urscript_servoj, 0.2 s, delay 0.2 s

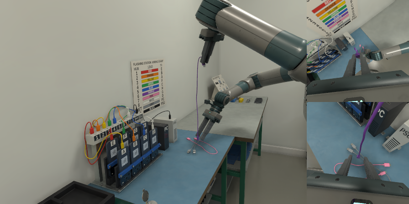R joints 69 48 -92 113 -125 47 -150, 619 -135 74, 38 43 -82, 71 -71 -4, 46. L joints 122 8 -87 90 -78 82 -125, 587 -121 515, 36 -21 -91, -50 -86 0, 16. Torso joints 703. Base. Camera 223 1080 566, 49 -85 -21, -87 -49 -5
servoj([1.2084, 0.8382, -1.6010, 1.9784, -2.1818, 0.8264, -2.6212]) # right
rq_move(163) # right
servoj([2.1334, 0.1346, -1.5238, 1.5758, -1.3652, 1.4275, -2.1769]) # left
rq_move(223) # left
set_torso([0.703])
set_base([0.000, 0.000, 0.0000])

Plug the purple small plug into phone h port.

servoj([1.2088, 0.8248, -1.5999, 1.9570, -2.1674, 0.8156, -2.6302]) # right
rq_move(255) # left
set_base([0.000, 0.000, -0.0002])
